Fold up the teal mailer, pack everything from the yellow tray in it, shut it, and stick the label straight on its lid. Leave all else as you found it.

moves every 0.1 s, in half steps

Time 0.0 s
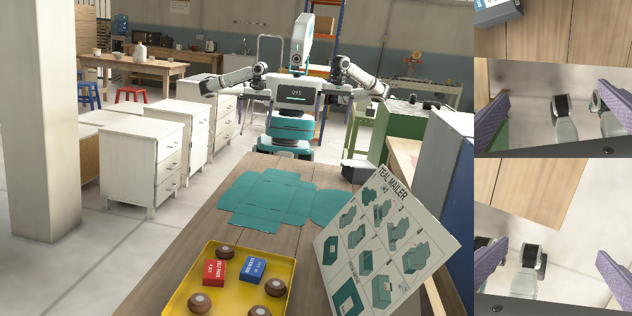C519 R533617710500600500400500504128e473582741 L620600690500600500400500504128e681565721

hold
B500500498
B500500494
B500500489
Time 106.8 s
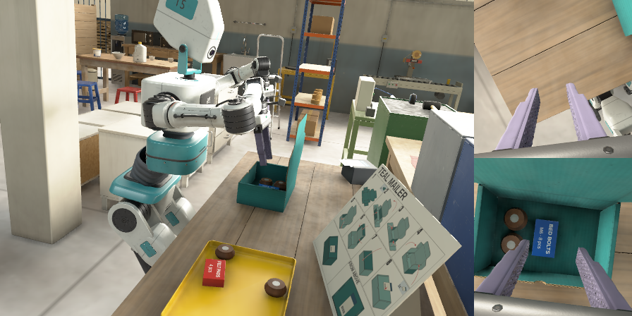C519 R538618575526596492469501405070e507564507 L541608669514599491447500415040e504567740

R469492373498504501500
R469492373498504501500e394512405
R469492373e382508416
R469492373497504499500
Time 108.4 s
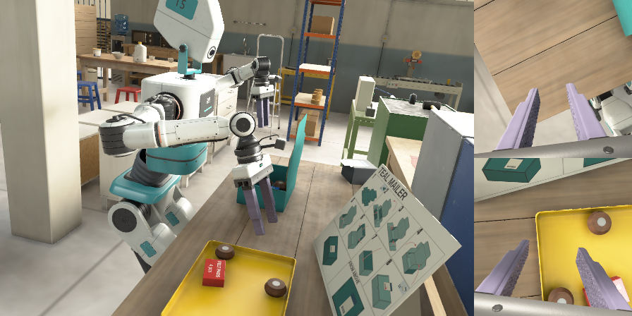C519 R533625463533593482453500412070e437576476 L541608669514599491447500415040e504567740

R526528383494508492500
R524526394495508493500
R518518420495506493500
R514512447497504495500
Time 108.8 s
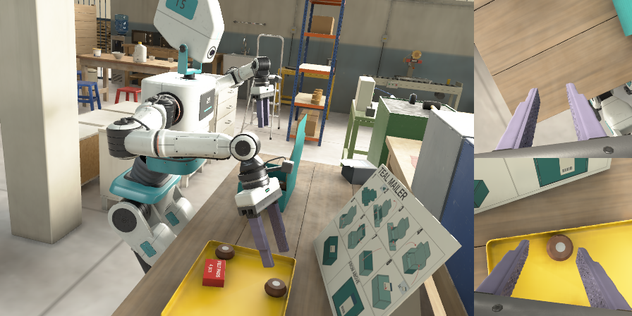C519 R537630440536591478448500415070e441577476 L541608669514599491447500415040e504567740

R509506474
R504504492497502499500
hold
hold
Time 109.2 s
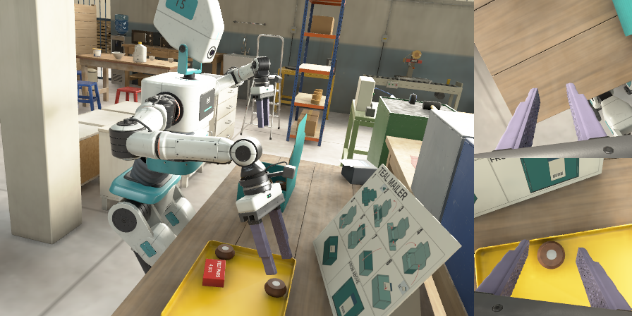C519 R538631436537590477447500415070e442577476 L541608669514599491447500415040e504567740

R502524496500500500497
R503546493
R502550496
R502542499
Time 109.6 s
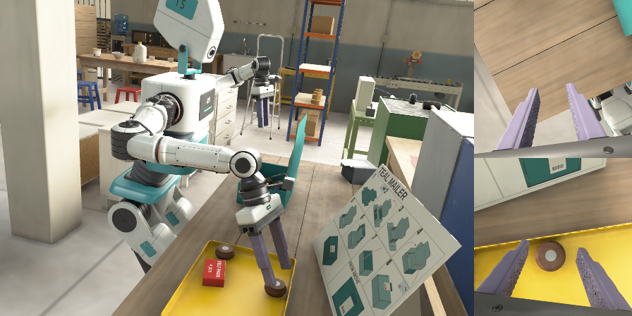C519 R538638435537590477447500415070e443578476 L541608669514599491447500415040e504567740

R500534500
R500528500
R500526500
R500522500
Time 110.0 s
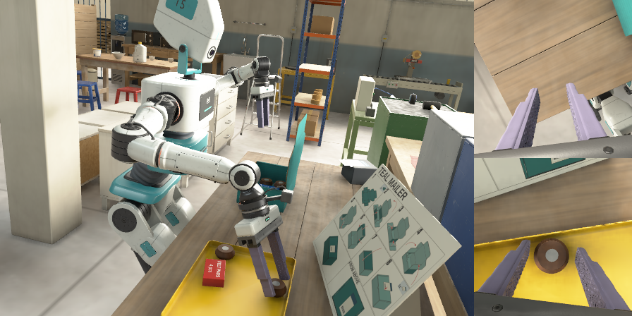C519 R539645435537590477447500415067e443579476 L541608669514599491447500415040e504567740

R500514500
hold
hold
R500498500500500500480
hold
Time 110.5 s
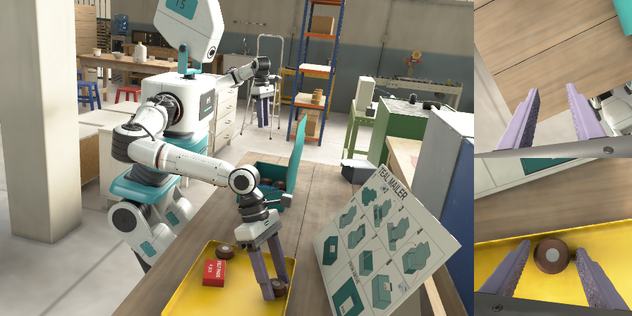C519 R539647435537590477447500415067e443579476 L541608669514599491447500415040e504567740

hold
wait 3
R500500500500500500494
hold
hold
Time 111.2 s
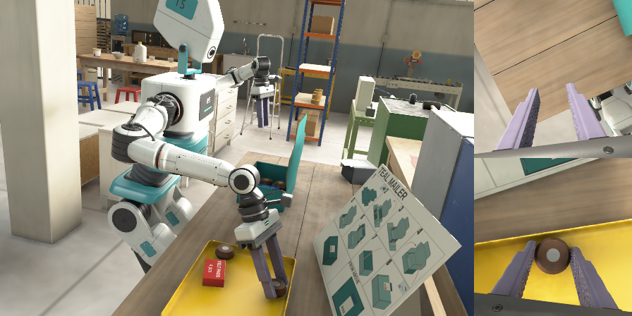C519 R539647435537590477447500415051e443579476 L541608669514599491447500415040e504567740

R500474500
R498446504
R494426526501498502500
R491420554502496503500
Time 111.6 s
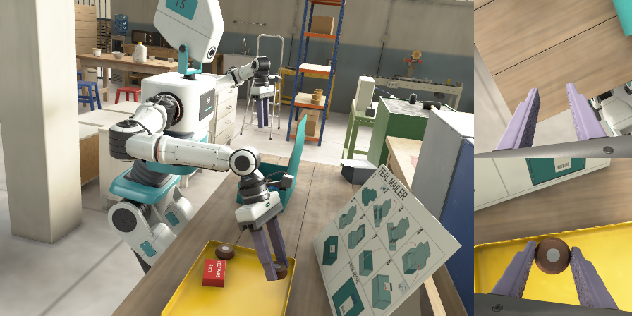C519 R538634439537590477448500415051e441578476 L541608669514599491447500415040e504566740

R483436589502494506500
R478458617503492508500
R474468629505492507500
R474470632506490508500
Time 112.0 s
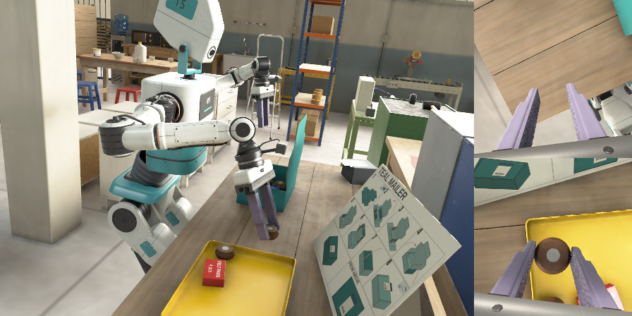C519 R533624464534592480452499412051e436576476 L541608669514599491447500415040e504566740

R474472632506490508500
R475470633506490508500
R475470633506490508500
R477472632506490508500
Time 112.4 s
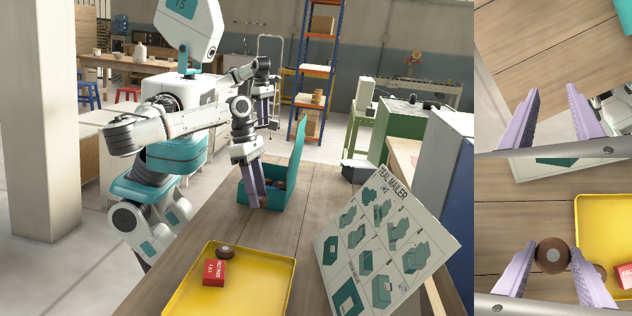C519 R527618493530594485459499409051e439575476 L541608669514599491447500415040e504566740

R485476634505492507500e562492499 Le500502500
R496482636503492505500
R518492633503492501500
R538504629502492496500
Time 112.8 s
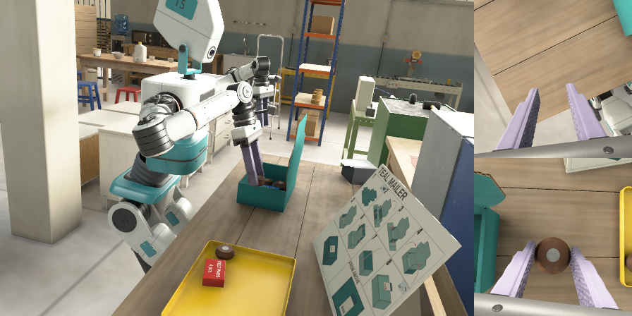C519 R529614522530595488464499407051e457574477 L541607669514599491447500415040e504567740

R551514625500492493500
R559518622498494489500e630496549
R564516621497494488500e627496561
R562520615497494488500e615496572
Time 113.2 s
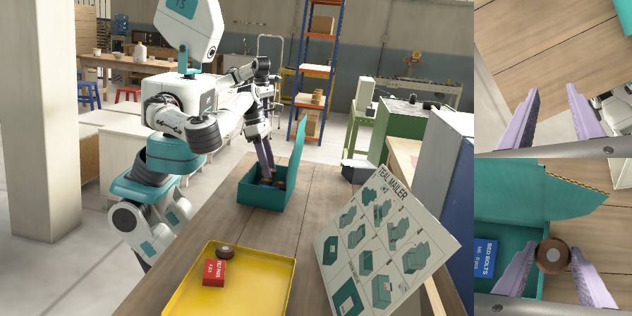C519 R542618549537592487468499405051e487573488 L541607669515599492447500415040e504567740

R549542593498494489500e583512562
R535564566500496493500
R521582534502498496500
R510590510
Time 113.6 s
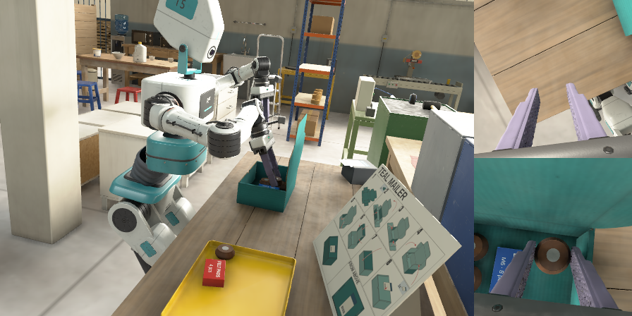C519 R549633561541590486470499405051e500578498 L541608669514599491447500415040e504567740

R502580499
R499562498
R499546498
R499534498500500500511
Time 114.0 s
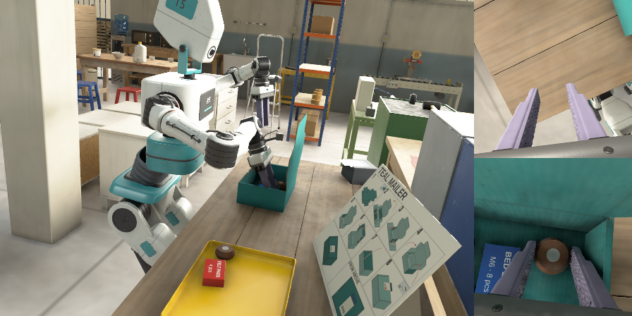C519 R549646561541590487470500405051e499586498 L541608669514599491447500415040e504567740

R499520498
hold
hold
hold
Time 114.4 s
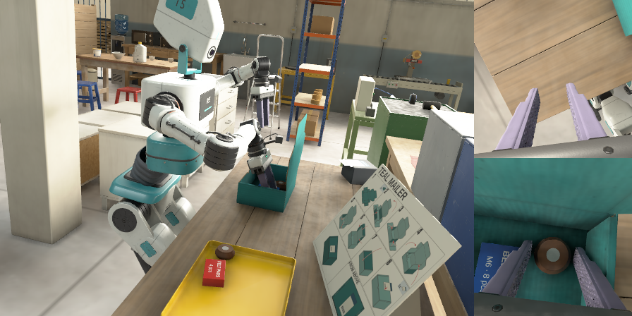C519 R549647561541590487470500405062e499587498 L541608669514599491447500415040e504567740

hold
R500496500
R500476500
R500450500
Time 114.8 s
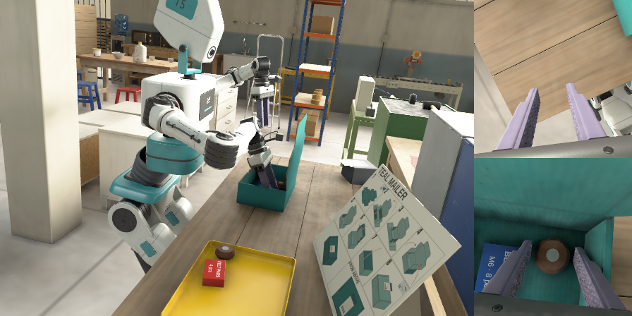C519 R549644561541590487470500405062e499586498 L541608669514599491447500415040e504567740

R500422500
R498404497500500500506
R486404480503504505500
R474418455505510511500
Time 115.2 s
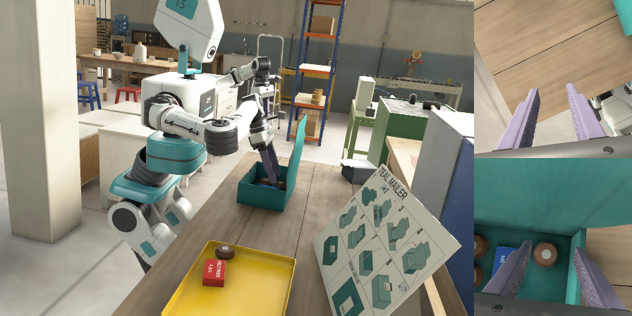C519 R546624558539591488468501405062e498576496 L541608669514599491447500415040e504567740

R456450421508518519500
R442482397511524524500
R436498386513526525500
R435502384514528527500
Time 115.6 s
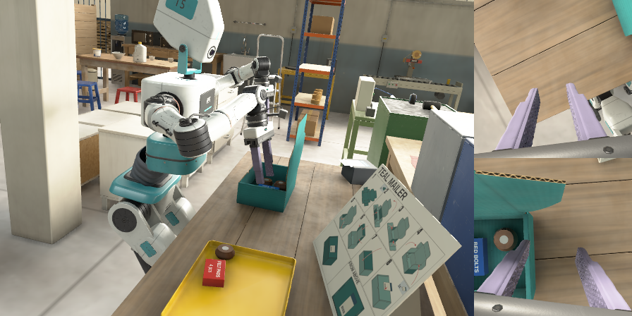C519 R534619535521597491452502412068e480574484 L541608669514599491447500415040e504567740

R436502386513530525500
R439502386510530522500
R447508384507534517500
R453512382505540511500
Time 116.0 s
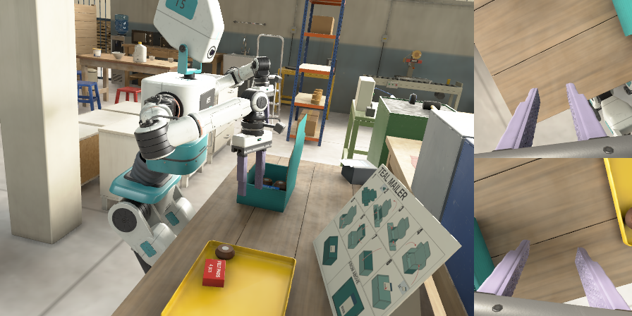C519 R521620510505600496431501427068e458575477 L541608669514599491447500415040e504567740

R458518378502544506500
R462522378498544501500
R465524378496546501500
R465522378496548501500
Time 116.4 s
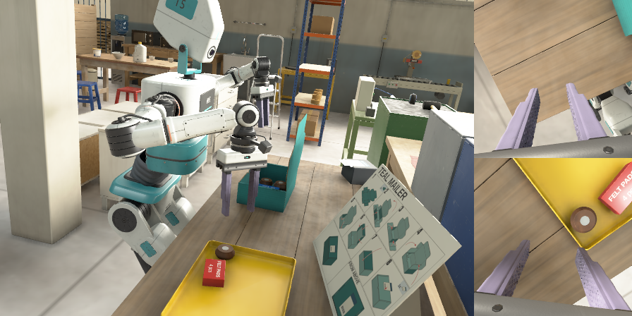C519 R513625483502600495410500455068e441576476 L541608669514599491447500415040e504567740

R465522378497546499500
R464522380497546499500
R465522386497544499500
R472520398496538501500
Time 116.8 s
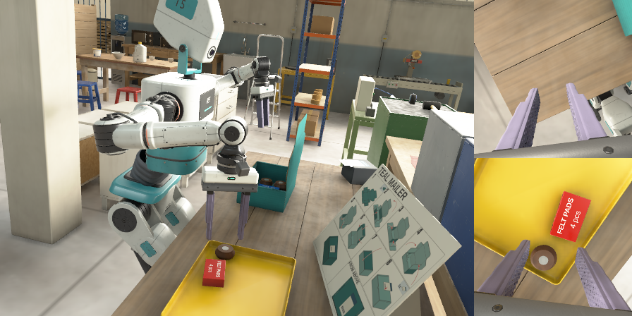C519 R505630457500600495401500488068e433575477 L541608669514599491447500415040e504567740

R480514421496530501500
R487510449497520499500
R495504475497510499500
hold
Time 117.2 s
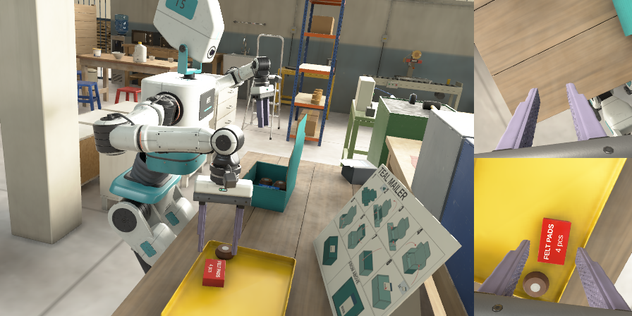C519 R502632447499600494400499501068e432575477 L541608669514599491447500415040e504567740

R502500499
hold
R500504500
R500522500499500498500
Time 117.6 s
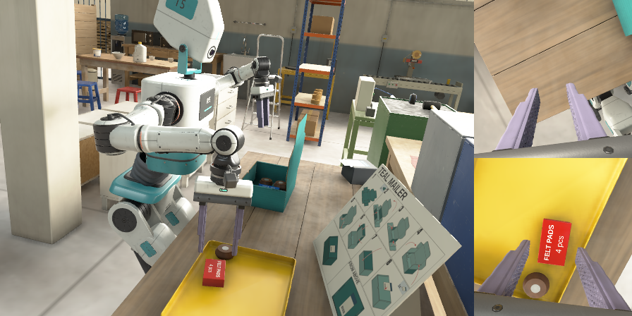C519 R502632447500600493400500501068e432575477 L541608669514599491447500415040e504567740

R502542499
R501554497
R499556498
R500548500
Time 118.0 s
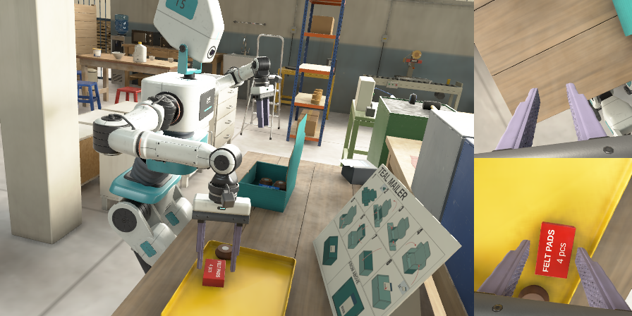C519 R502644447500600493400500501068e432575477 L541608669514599491447500415040e504567740

R500538500
R500522500
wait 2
R500500500500500500477
hold
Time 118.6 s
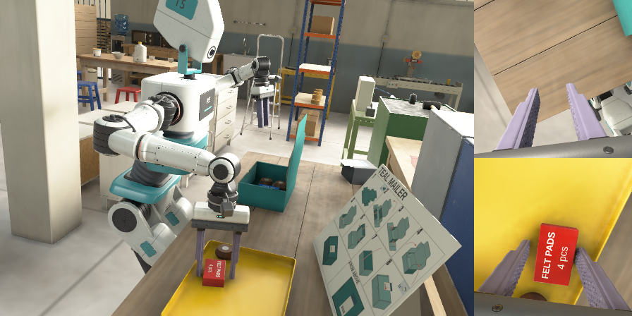C519 R502648447500600493400500501068e432575477 L541608669514599491447500415040e504567740

hold
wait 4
R500500500500500500494
hold
hold
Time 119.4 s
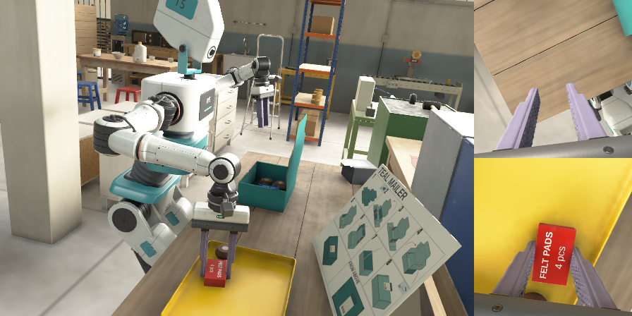C519 R502648447500600493400500501049e432575477 L541608669514599491447500415040e504567740

R500474500
R501446504500498500500
R506426527500490500500
R516422555500480500500
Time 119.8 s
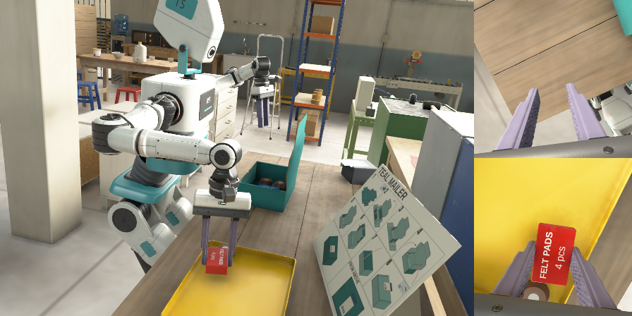C519 R503638449501600493400501498049e431575477 L541608669514599491447500415040e504567740

R527440588501466502500
R534464617503456501500
R537474628503452501500
R538474629504450502500
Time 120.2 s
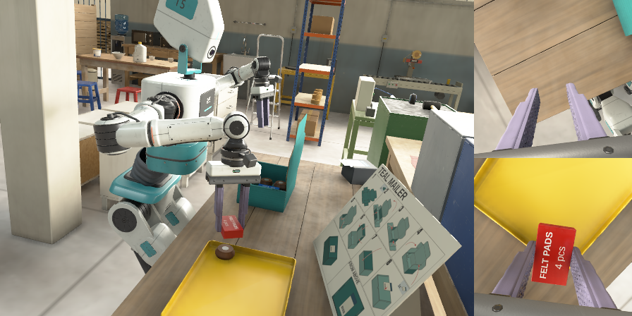C519 R509628469503600493404500472049e434575477 L541608669514599491447500415040e504567740

R539476631504450502500
R537476632504450502500
R536476630503452501500e584506498
R539478631503454501500e595502505
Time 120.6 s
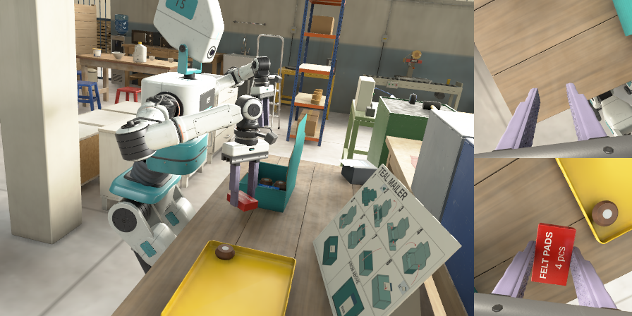C519 R518622501504600495424500435049e449577476 L541607669514599491447500415040e504566740

R540482630501460502500
R540488630503466501500e613496524
R542496629502470499500e606480531 Le500500500
R542500629502476499500e604468543
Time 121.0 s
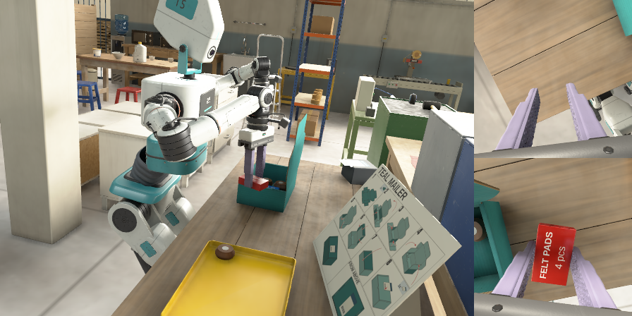C519 R527619530504600496444499417049e474576481 L541607669514599492447500415040e505567740

R542502629502478499500e602458554
R544502628501478497500e599466563
R545502629502480496500e599482578
R544504628503480498500e594494588
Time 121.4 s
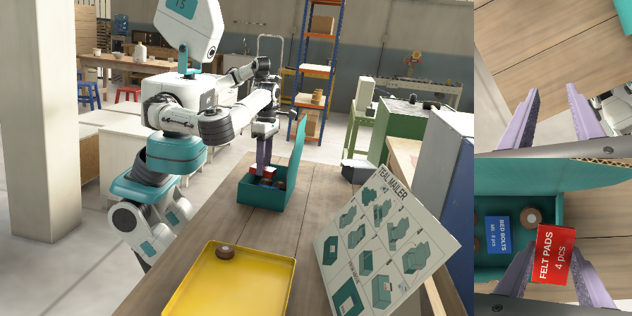C519 R536620558506600496459499409049e497569496 L541608669514599492447500415040e505567740

R543512619502480499500e581496590
R538528605501484497500
R527558568502490496500
R515580529503494498500
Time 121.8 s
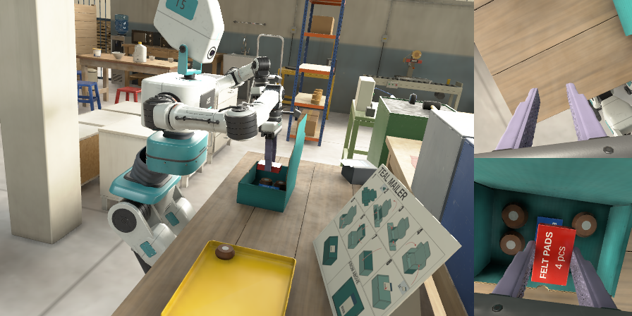C519 R543626580507600496470498405049e512570513 L541608669514599491447500415040e505567740

R507578507
R503562501
R502548499
R502536499500502500510
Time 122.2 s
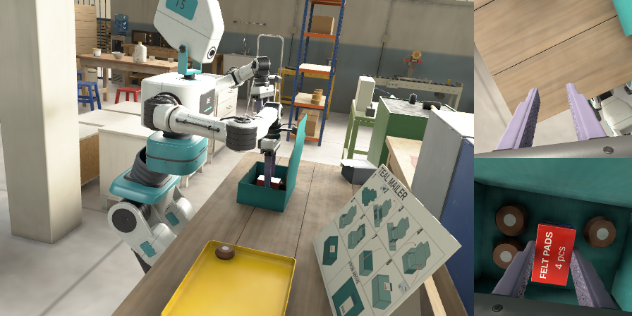C519 R544639581507600498471500404049e512578513 L541608669514599491447500415040e505567740

R502518499
R500506500500500500500
hold
hold
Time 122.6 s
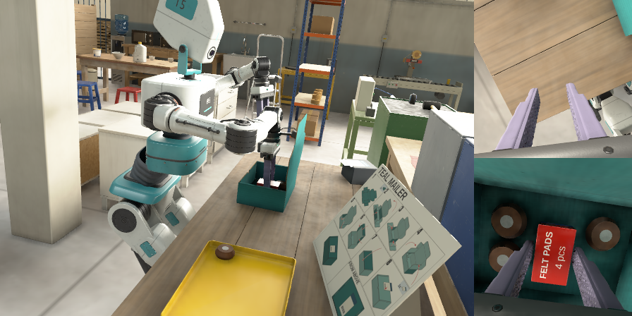C519 R544643581507600498471500404058e512579513 L541608669514599491447500415040e505567740

hold
R500496500
R500476500
R499450498
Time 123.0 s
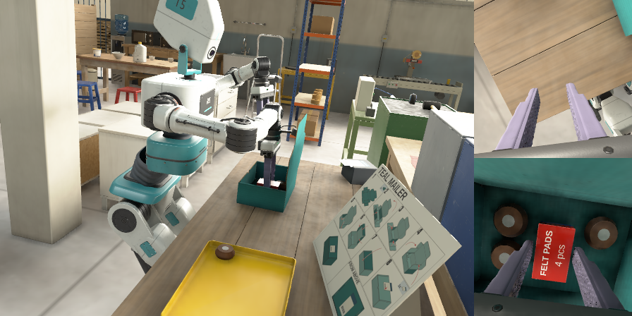C519 R544641581507600498471500404059e512578513 L541608669514599491447500415040e505567740

R497424499
R495408493500502500510
R485420460499508498500
R472444424498516497500
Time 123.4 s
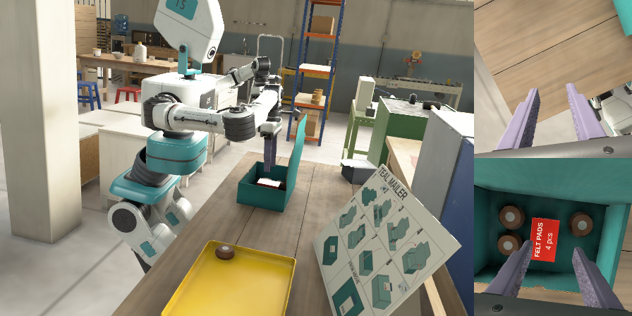C519 R542622575508600497467500406059e510569510 L541608669514599491447500415040e505567740

R464470398498520497500
R460490385498522497500
R458498378498524497500
R457500377496526498500e400504425
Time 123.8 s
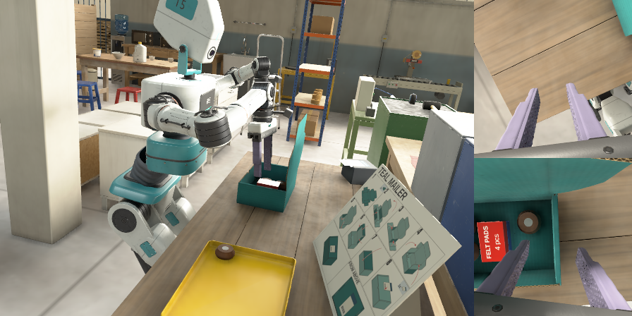C519 R534619553511599495453501412069e492569492 L541608669514599491447500415040e504567740

R456500380496526498500e390502432
R456500380495524496500
R457504377495530496500
R460506377496536498500
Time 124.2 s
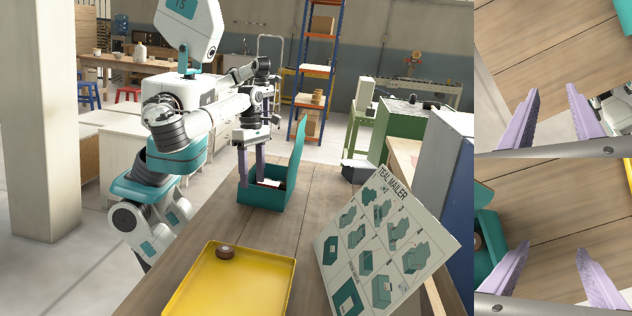C519 R524620522513599489433501426069e467571479 L541608669514599491447500415040e504567740

R462512381494548499500
R464518384493558497500
R469524391492564498500
R470526397493568500500
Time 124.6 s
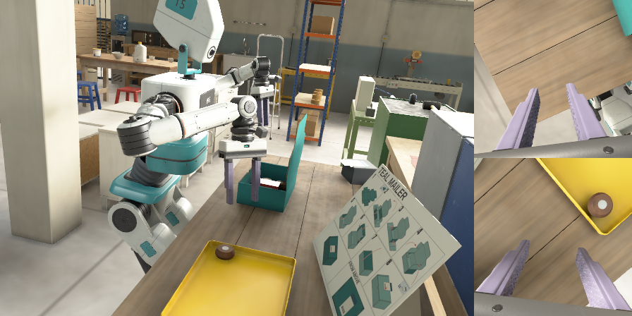C519 R516624497507598481407499462069e448574476 L541607669514599491447500415040e504567740

R471526401494568499500
R470526404494566499500
R474524409493562500500
R476520419493556500500
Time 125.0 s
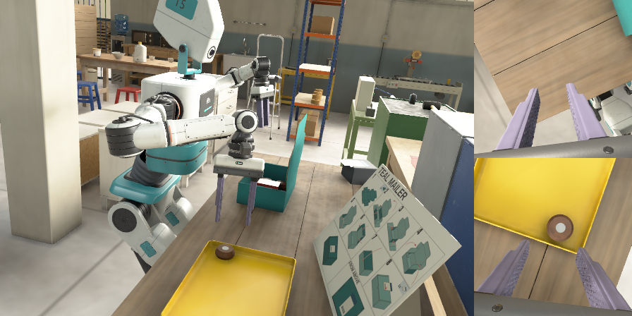C519 R510629476496597476401499511069e440576476 L541608669514599491447500415040e504567740

R483514439494542499500
R487510460496528498500
R494506480496514498500
R498502494
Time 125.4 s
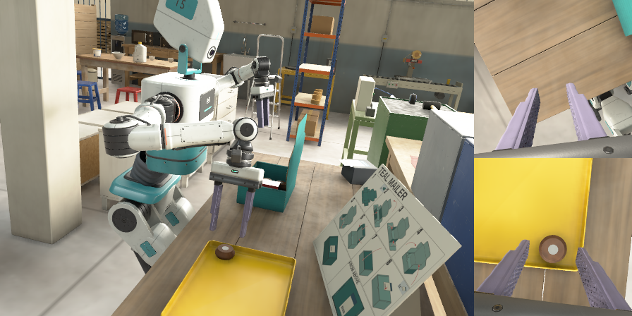C519 R507631469493597475404501529069e438576476 L541608669514599491447500415040e504567740

hold
hold
R500522500501500502503
R501544497
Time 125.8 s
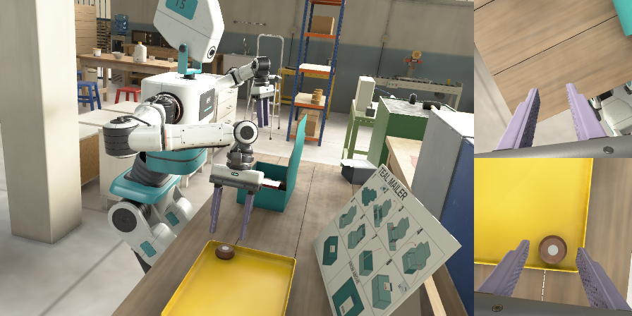C519 R507635469492597475404500529069e438576476 L541608669514599491447500415040e504567740

R501554497
R500552500
R501546502
R500538500
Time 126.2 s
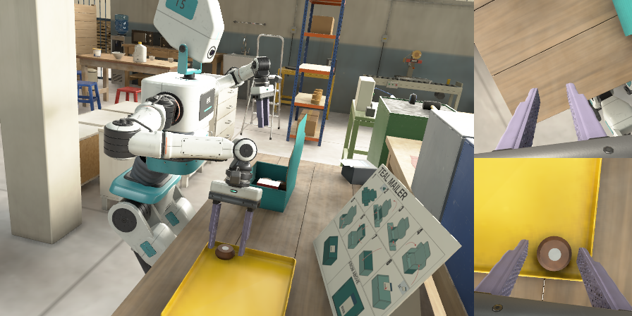C519 R508646469492597475404500529072e438577476 L541608669514599491447500415040e504567740

R500522500
hold
hold
R500500500500500500474
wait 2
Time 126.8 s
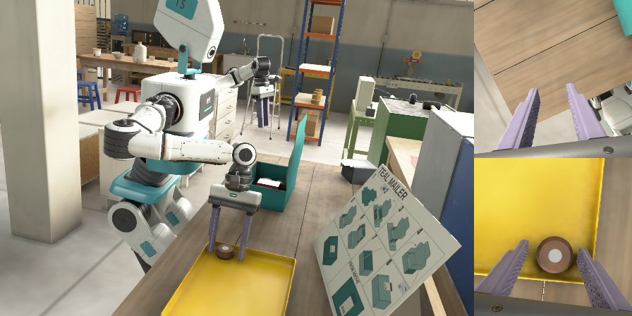C519 R507647469492597475404500529070e438577476 L541608669514599491447500415040e504567740

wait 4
R500500500500500500495
hold
hold
R500476500
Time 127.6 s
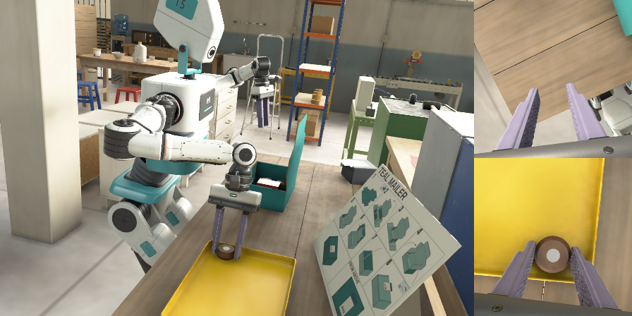C519 R507647469492597475404500529051e438577476 L541608669514599491447500415040e504567740

R502450503500498500500
R505428518503488501500
R512420538503474501500
R521436566504456502500
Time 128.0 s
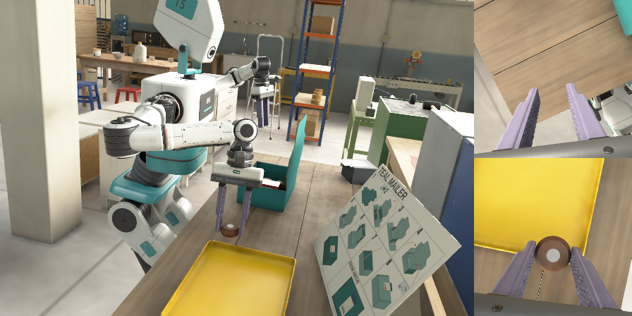C519 R509631475496597476401500515051e439576476 L541608669514599491447500415040e505567740

R527460586505440504500
R530470596507434503500e530490499 Le500502500
R529472599506432501500
R530472601506432501500
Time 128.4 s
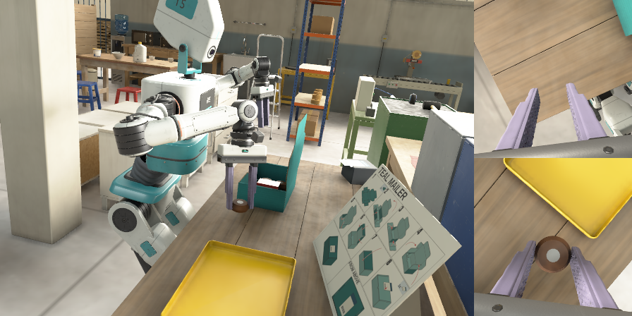C519 R516624496506598479407498464051e445575476 L541608669514599491447500415040e505567740

R530474603508434502500
R531476609508436502500
R531480617504440499500e576486511
R532488624501448497500e587480518
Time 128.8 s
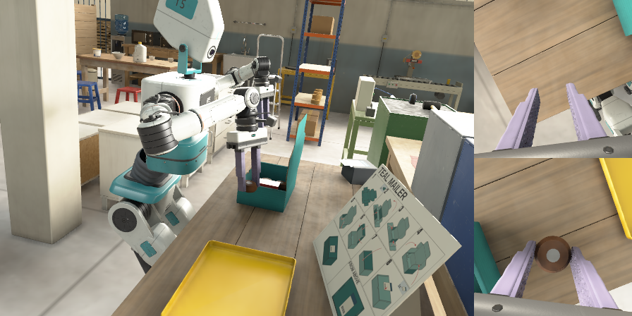C519 R523619521514598487433500426051e460572477 L541608669514599492447500415040e505567740

R530496625499458496500
R530500625499464496500
R530502625499466496500
R530504622498468494500
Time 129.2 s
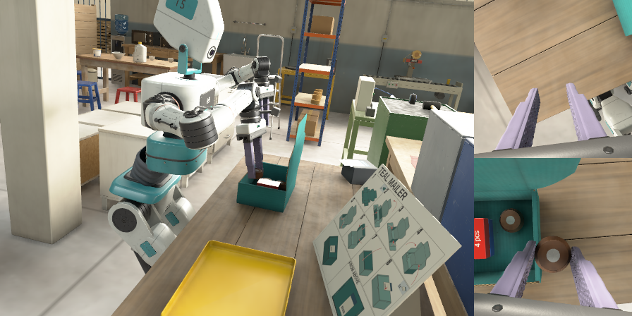C519 R529619549520597490457500410051e484569486 L541607669514599492447500415040e505567740

R529512616498470494500e593488565
R523540586499478496500
R515566550502486496500
R507584522
